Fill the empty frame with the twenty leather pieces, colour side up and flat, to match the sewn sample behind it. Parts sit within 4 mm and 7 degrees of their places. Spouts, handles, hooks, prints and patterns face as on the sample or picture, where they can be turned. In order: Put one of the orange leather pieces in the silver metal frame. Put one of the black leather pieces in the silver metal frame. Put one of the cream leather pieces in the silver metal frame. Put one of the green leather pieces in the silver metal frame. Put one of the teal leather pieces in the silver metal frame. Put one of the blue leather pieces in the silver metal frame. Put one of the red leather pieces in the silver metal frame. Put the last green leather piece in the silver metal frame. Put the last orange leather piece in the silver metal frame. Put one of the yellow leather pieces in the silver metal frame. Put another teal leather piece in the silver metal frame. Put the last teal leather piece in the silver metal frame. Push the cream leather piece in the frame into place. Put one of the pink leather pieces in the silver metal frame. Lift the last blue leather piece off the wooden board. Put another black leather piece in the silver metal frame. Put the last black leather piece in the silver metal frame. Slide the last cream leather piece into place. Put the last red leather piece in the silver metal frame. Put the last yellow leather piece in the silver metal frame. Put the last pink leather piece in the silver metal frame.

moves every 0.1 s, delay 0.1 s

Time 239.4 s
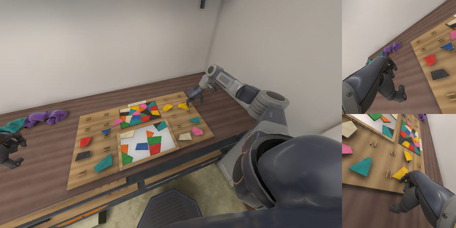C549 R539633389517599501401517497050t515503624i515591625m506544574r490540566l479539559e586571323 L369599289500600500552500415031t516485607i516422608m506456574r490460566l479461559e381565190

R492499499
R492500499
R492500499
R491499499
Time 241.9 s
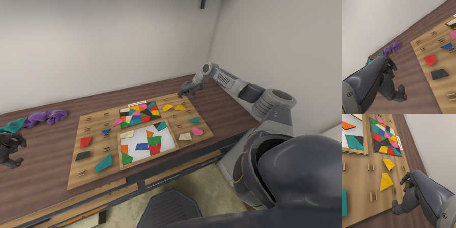C549 R524624390508600499408508539033t515514615i515579615m506544574r490540565l479539559e590568321 L369599289500600500552500415031t516485607i516422608m506456574r490460566l479461559e381565190

R483511489499534508500t500500496i500501497m500500501r499500500l500500501
R486512491498532507500t500501500i500498498m500499500r500500499l501500500
R489512493497528507500t501506500i501493497m500500498r500501498l501501498
R493511495497522505500t500497499i500503499m500500501r500500501l500500501
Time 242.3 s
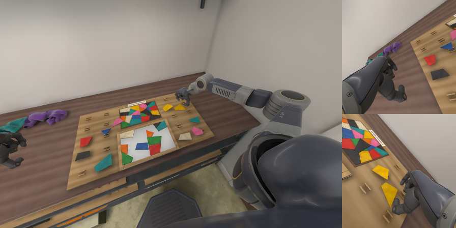C549 R516630386495600496442500582028t515517610i516576611m506543573r490540565l479539559e594565318 L369599290500600500552500415031t516485607i516422608m506456574r490460566l479461559e381565190

R497509497498516503500
R499504498499509502500l500500502
R500501499e498497502
Re498496502
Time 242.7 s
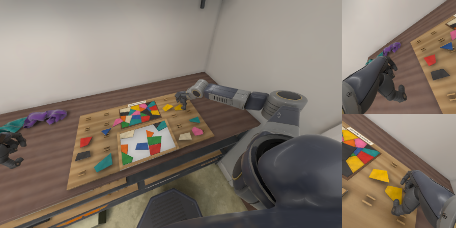C549 R514633384489599495460500592032t515514609i515580610m506543575r490540566l479539560e594566318 L369599289500600500552500415031t516485607i516422608m506456574r490460566l479461559e381565190

hold
R500500499
R500504499
R500509499
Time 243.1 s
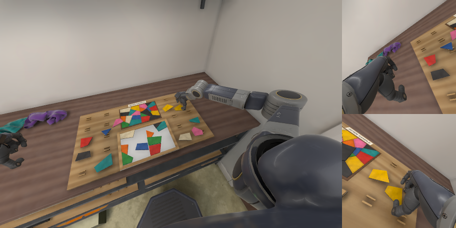C549 R514633385489599495460500592033t515514609i515580610m506543575r490540566l479540560e594566318 L369599289500600500552500415031t516485607i516422608m506456574r490460566l479461559e381566190

R501511499
R501510499
R501507499
R501504499
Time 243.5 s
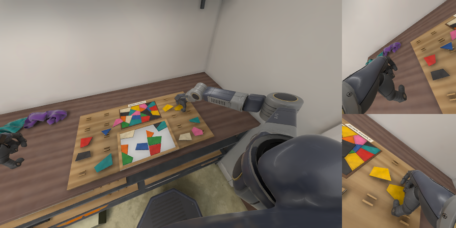C549 R514638385489599495460500592033t515514609i515580610m506543575r490540566l479540560e593569318 L369599289500600500552500415031t516485607i516422608m506456574r490460566l479461559e381566190

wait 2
Rt501502498i501498497
Rt500503500i500497500m500500499r500500499l500500499
Rt500501499i500499499r500500499l500499500
Ri500500499r500499500
Rr500500501
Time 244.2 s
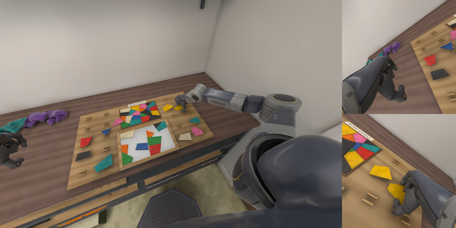C549 R514639385489599495460500592030t516516607i516578607m506543574r490540566l478539560e593570318 L369599289500600500552500415031t516485607i516422608m506456574r490460566l479461559e381565190

Rm500500501
hold
R500500500
R500502500
R500504499
R501504499
hold
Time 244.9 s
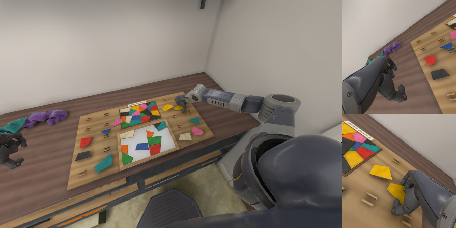C549 R514640385489599495460500592030t515516607i516578607m506543575r490540567l478539560e593570318 L369599290500600500552500415031t516485607i516422608m506456574r490460566l479461559e381566190

R501502499t501504499i501495500
hold
Ri500498500
Rt500501500m500500499r500500499l500501499
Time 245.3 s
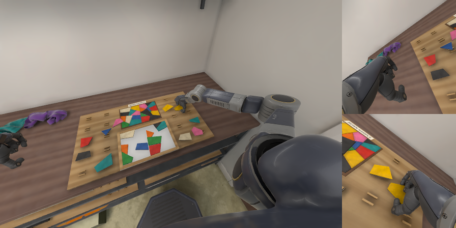C549 R514640385489599495460500592027t516518606i517575608m506543575r490540567l478539560e593570318 L369599290500600500552500415031t516485607i516422608m506456574r490460566l479461559e381566190

Rm500500498r500500498
R500500499l501501498
Rm500500498r500500498
Rt500501500i500499500
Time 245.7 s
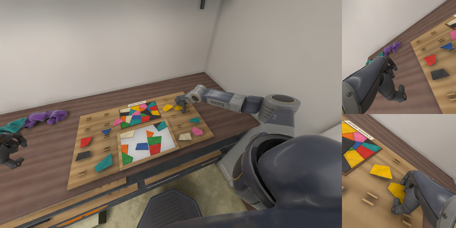C549 R514640385489599495460500592026t516518606i516576607m506543573r490540565l479540558e593571318 L369599290500600500552500415031t516485607i516422608m506456574r490460566l479461559e381566190

R500499499
R501496499
R501493500
R501491500
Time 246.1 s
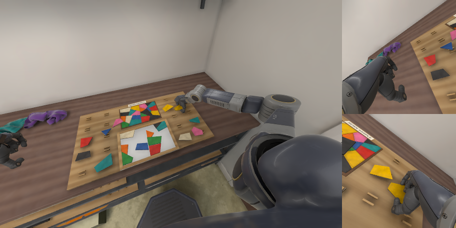C549 R514640385489599495460500592026t516518607i516576608m506543572r490540564l479540558e593570318 L369599290500600500552500415031t516485607i516422608m506456574r490460566l479461559e381565190

R500490499
R500489499
R501488499e500490502
R501489499
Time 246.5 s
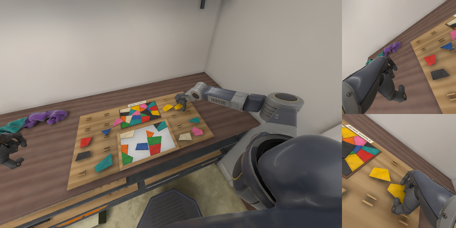C549 R514636385489599495460500592026t516519607i516575608m506543572r490540564l479540558e593568318 L369599289500600500552500415031t516485607i516422608m506456574r490460566l479461559e381565190

R500493499i500498500
hold
R500499499
Ri500499499
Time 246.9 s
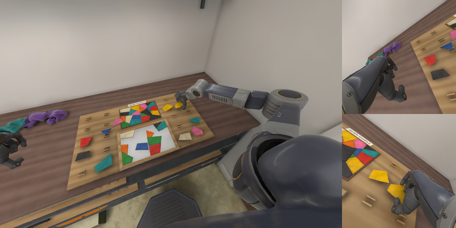C549 R514632385489599495460500592026t516519607i516575608m506543572r490540564l479540558e594565318 L369599289500600500552500415031t516485607i516422608m506456574r490460566l479461559e381565190

hold
R498495497500501500500
R493488493500502501500
R483483485500504501500
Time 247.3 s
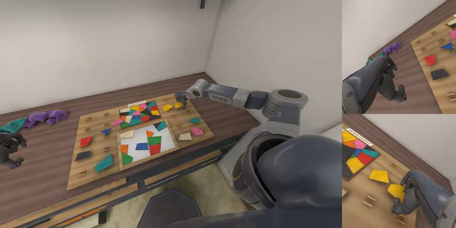C549 R514632384489599495460500592026t516519607i516575607m506543572r490540564l479540558e594565318 L369599289500600500552500415031t516485607i516422608m506456574r490460566l479461559e381565190

R470483474499506501500
R459486465499507502500e482495514
R452491460500507502500e474500518
R449495458500508502500e466505521
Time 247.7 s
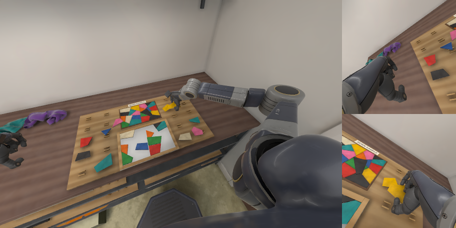C549 R499624372486599496469500595025t516519607i516575607m506543572r490540564l479540557e587563324 L369599289500600500552500415031t516485607i516422608m506456574r490460566l479461559e381565190

R448499457499509502500e455508523
R448502456499509502500e448510522
R448505457499508502500e443514518
R452509459499508502500e443515513
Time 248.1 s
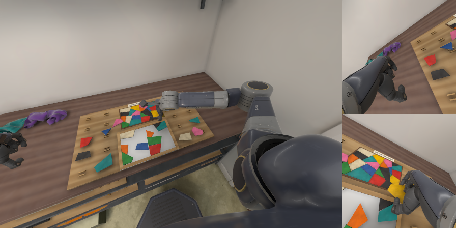C549 R476624353483599497481500598025t516519607i516575607m506543572r490540564l479540557e565568333 L369599289500600500552500415031t516485607i516422608m506456574r490460566l479461559e381565190

R458511464499507502500e446514507
R467513471500506502500e456514502
R479515481500504501500
R490513490500502501500
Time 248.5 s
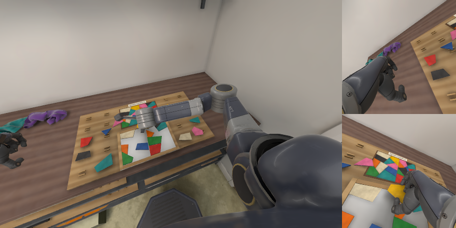C549 R460629340480598498490500600025t516519607i516575607m506543572r490540564l479540557e548572334 L369599289500600500552500415031t516485607i516422608m506456574r490460566l479461559e382565190

R497506496
hold
hold
hold
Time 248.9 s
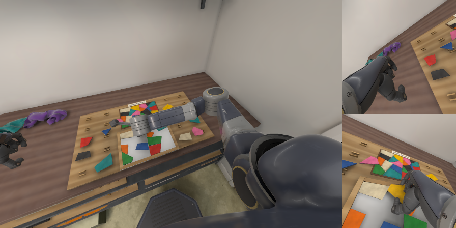C549 R457633337480598499492500600025t516519607i516575607m506543572r490540564l479540557e544575334 L369599289500600500552500415031t516485607i516422608m506456574r490460566l479461559e382565190

R502503499
R502507499
R502508499500500499500
R502507499
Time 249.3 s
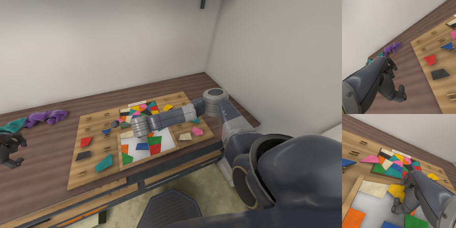C549 R457635337480598498492500600025t516519607i516575607m506543572r490540564l479540557e544576333 L369599289500600500552500415031t516485607i516422608m506456574r490460566l479461559e382565190

R501504499t499501500i500499500
R501502500
Rt500501500i500499500
Rt500499500i500501500
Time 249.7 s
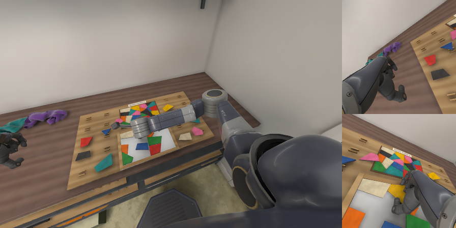C549 R457636337481598498492500600025t516519607i516575607m506543572r490540564l479540557e544577333 L369599289500600500552500415031t516485607i516422608m506456574r490460566l479461559e382565190

Rt500498500i500503500
Rt500497501
Ri499503501m500500501r500500501l500500501
Rm500500502r500500502
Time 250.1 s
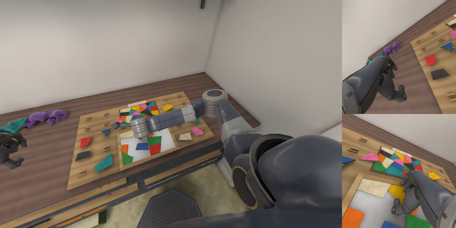C549 R457636337481598498492500600029t516516607i516578608m506543572r490540564l479540558e544577333 L369599289500600500552500415031t516485607i516422608m506456574r490460566l479461559e382565190

Rt500499500
R501499499l500499501
R501495499m500500501
R503490500t500502499i500497499
R511483502500499500500t500501500i500499500m500500499e511488503
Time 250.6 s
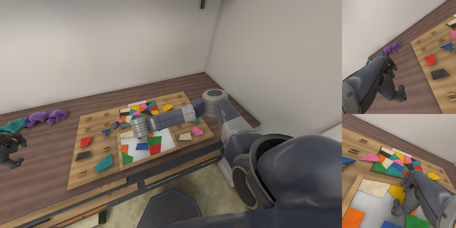C549 R457634337481598499492500600030t516516607i516578608m506543574r490540566l479539559e545576333 L369599289500600500552500415031t516485607i516422608m506456574r490460566l479461559e382565190

R522478505t500502499i500498499m500501500e522485503
R536480508500499500500e537487500
R547485510500498499500m500500501e549488496
R554489512e558488490
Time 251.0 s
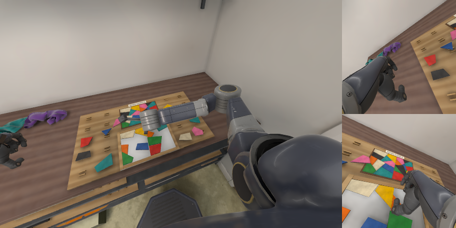C549 R471626341481598498490500600028t516517606i516576607m506544574r490540566l479539559e560570333 L369599289500600500552500415031t516485607i516422608m506456574r490460566l479461559e382565190

R558492513500498499500e562489482
R560496514500498499500e564490474
R560499514500498499500e561487468
R561501514500498499500e558487461
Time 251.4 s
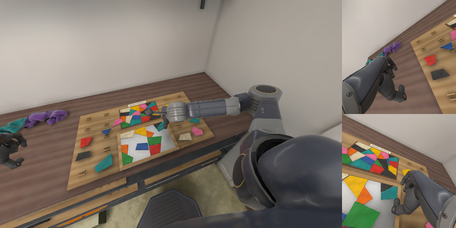C549 R497625347483598498487500599027t516518606i516576607m506544574r490540566l479539559e588565323 L369599289500600500552500415031t516485607i516422608m506456574r490460566l479461559e381566190

R561502514500499499500e551487457
R560505514500499498500e546486455
R559507514500498499500e537488454
R553510512500498499500e528488460
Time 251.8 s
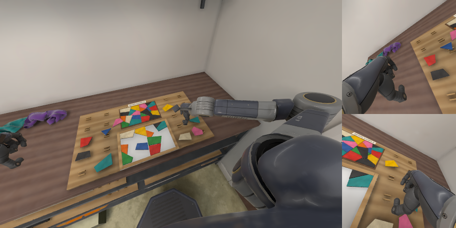C549 R519626353485599497485500599027t516518606i516576607m506544574r490540566l479539559e604561308 L369599290500600500552500415031t516485607i516422608m506456574r490460566l479461559e381565190

R545512510e518491470
R531513507
R519513504500499499500
R508508501
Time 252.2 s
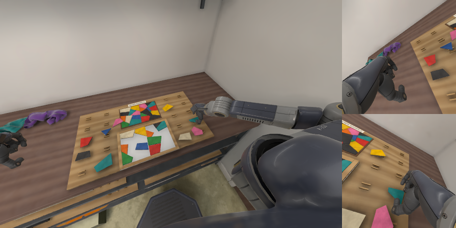C549 R537632357486599497483501598027t516518606i516576607m506544574r490540566l479539559e614558294 L368599290500600500552500415031t516485607i516422608m506456574r490460566l479461559e381565190

R503502500
hold
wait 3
R499500499
hold
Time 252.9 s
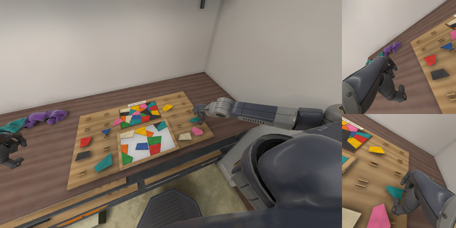C549 R538633357486599497483501598027t516518606i516576607m506544574r490540566l479539559e614558293 L369599290500600500552500415031t516485607i516422608m506456574r490460566l479461559e381565190

R499499499
R500499499
hold
hold
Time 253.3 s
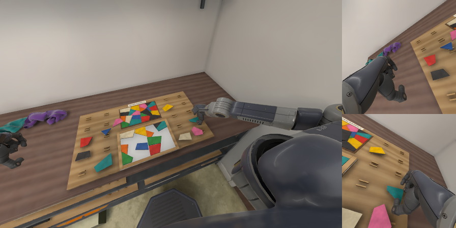C549 R537633357486599497483501598027t516518606i516576607m506544574r490540566l479539559e614558293 L369599290500600500552500415031t516485607i516422608m506456574r490460566l479461559e381565190

R501505499
R501510499501500501500
R501512499
R501511500
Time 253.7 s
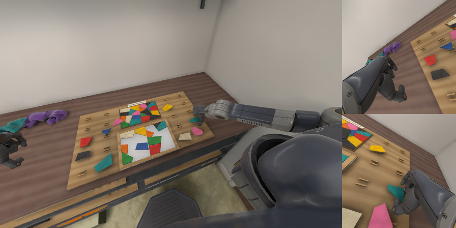C549 R537637357485599498483500598027t516518606i516576607m506544574r490540566l479539559e614562293 L369599290500600500552500415031t516485607i516422608m506456574r490460566l479461559e381565190

R501508500
R500504499
R500501499
hold
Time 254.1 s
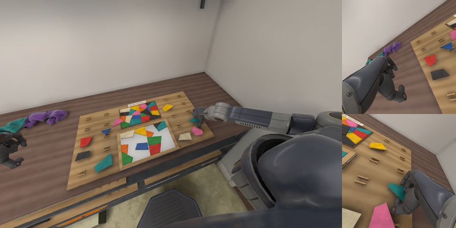C549 R537639357485599498483500598027t516518606i516576607m506544574r490540566l479539559e614564293 L369599290500600500552500415031t516485607i516422608m506456574r490460566l479461559e381565190

hold
Rt501508500i501492500
Rt501505500i500499500
Rt501500500m500500499r500500499
Rt500496500i500499500r500500501
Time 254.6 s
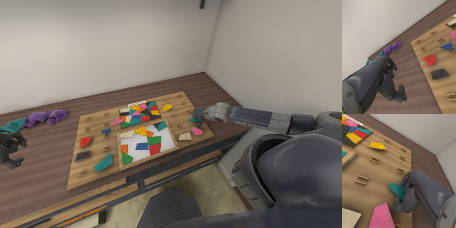C549 R537639357485599498483500598022t517522606i516574607m506544574r490540566l479539559e614564293 L369599290500600500552500415031t516485607i516422608m506456574r490460566l479461559e381565190

Rr500500499
Rm500500499l500500499
R500498499t500503500i500497500m500500501r500500501l500500501
R500496499t500505500i500495500m500500501r500500501l500500501
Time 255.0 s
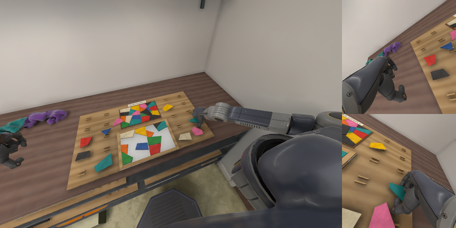C549 R537639357485599498483500598023t516519607i517571607m506544573r490540565l478539559e614564293 L369599290500600500552500415031t516485607i516422608m506456574r490460566l479461559e381565190

R501494499e499493502
R501492499t501504500e500492501
R500490499t501503500i500498500e500492501
R500489499t500499500i500499500e501491500
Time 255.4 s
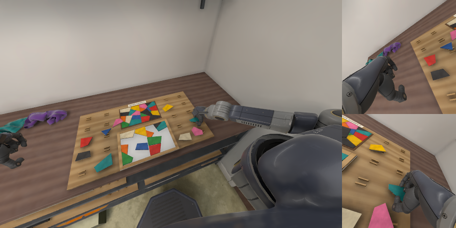C549 R537636357485599498483500598016t517524607i517567608m506544574r490540566l478539560e614561293 L369599290500600500552500415031t516485607i516422608m506456574r490460566l479461559e381565190

R500489499m500500499r500500499l501500499e500490501
R501490500e499493501
R501493500t500501500i500498500e500494501
Rm500500499r500501499l500501499
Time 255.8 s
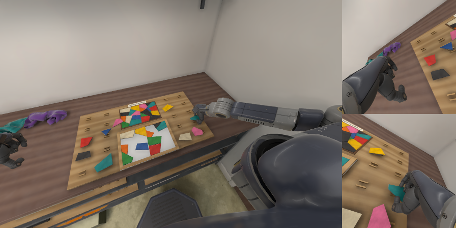C549 R538632357485599498483500598018t517523607i517566608m506544573r490540565l479539559e614557293 L369599290500600500552500415031t516485607i516422608m506456574r490460566l479461559e381566190

R500499499
hold
hold
R493492496500496500500
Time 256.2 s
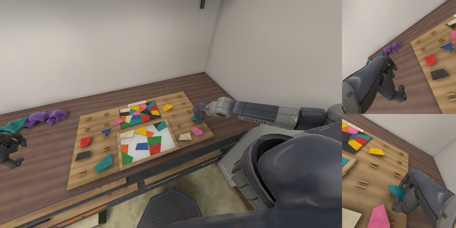C549 R537632357485599498483500598017t517523607i517567608m506544573r490541564l479540558e614557293 L369599290500600500552500415031t516485607i516422608m506456574r490460566l479461559e381565190

R483485493500492499500
R467484488500486499500e488486520
R452488483500482499500e483490529
R442492480500479500500e477494536
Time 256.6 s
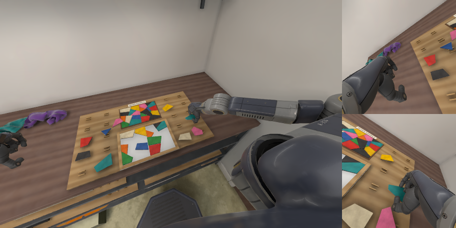C549 R524626353487599495464500593017t517523607i517567608m506544573r490541564l479540558e609552301 L368599290500600500552500415031t516485607i516422608m506456574r490460566l479461559e381565190

R438495478500477500500e470498540
R437498477499477500500e463501542
R436500476499477501500e460503540
R436502476499476501500e454506538
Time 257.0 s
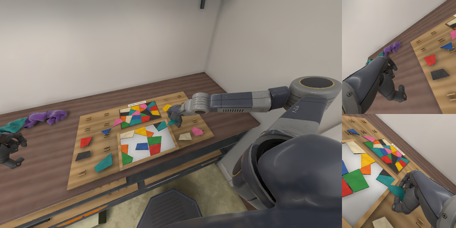C549 R496625342490599490434501575017t517523607i517567608m506544573r490541564l479540558e594551318 L369599290500600500552500415031t516485607i516422608m506456574r490460566l479461559e381565190

R437504477499477501500e449505535
R437506477499477502500
R439509477498477502500
R445511480498479502500
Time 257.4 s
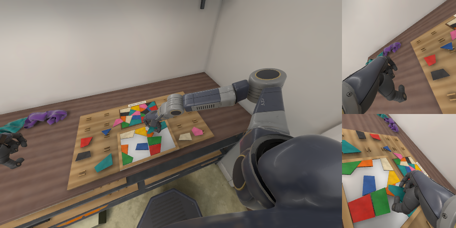C549 R472628333493599485414502551017t517523607i517567608m506544573r490541564l479540558e577554329 L369599290500600500552500415031t516485607i516422608m506456574r490460566l479461559e382566190

R454512483499482502500e455515512
R468513488499487502500
R481513493499491502500
R493508497
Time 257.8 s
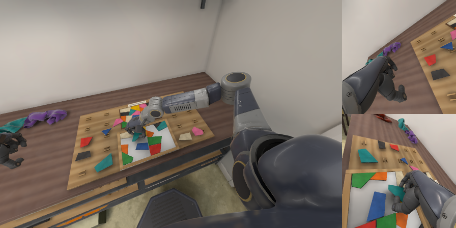C549 R453634326496598481404501527017t517523607i517567608m506544573r490541564l479540558e556562335 L369599289500600500552500415031t516485607i516422608m506456574r490460566l479461559e382565190

hold
R502500499
hold
hold
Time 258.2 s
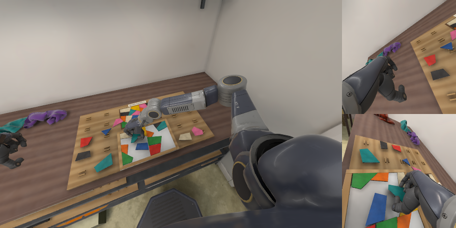C549 R452635326495598481403500526017t517523607i517567608m506544573r490541564l479540558e556563335 L369599289500600500552500415031t516485607i516422608m506456574r490460566l479461559e382565190

R501502499
R502504499500500501500
R502504499
R502503499
